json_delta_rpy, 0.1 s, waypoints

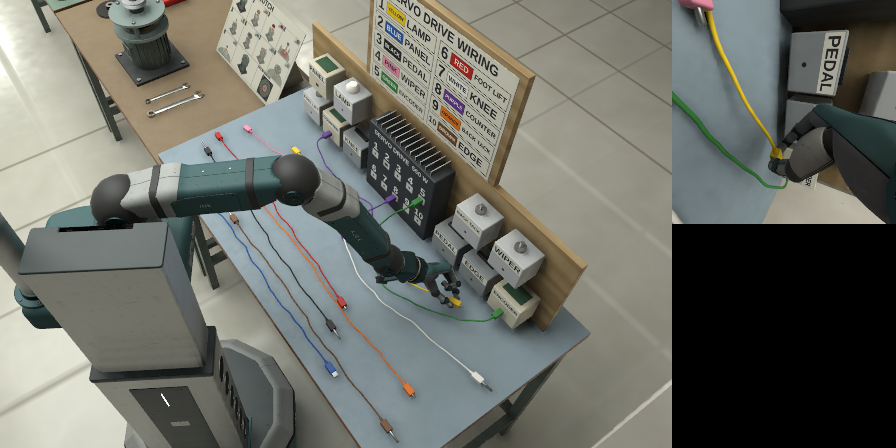R 31 -713 847, -54 -50 -68, 71 -70 -5, 5, tips 15 32 124, 16 59 125, 7 44 66. Base. Camera -685 -372 2158, 59 -4 -80, -6 -100 0

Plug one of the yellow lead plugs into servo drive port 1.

{"arm": {"position": {"x": 17.6, "y": 35.4, "z": 64.8}, "rotation": {"roll": 2.1, "pitch": 3.9, "yaw": 4.3}, "grip": 0.00, "thumb": {"thumb_x": 1.0, "thumb_y": 9.0, "thumb_z": -2.0}, "index": {"index_x": 1.0, "index_y": -8.0, "index_z": -2.0}, "middle": {"middle_x": 0.0, "middle_y": 1.0, "middle_z": -1.2}}}
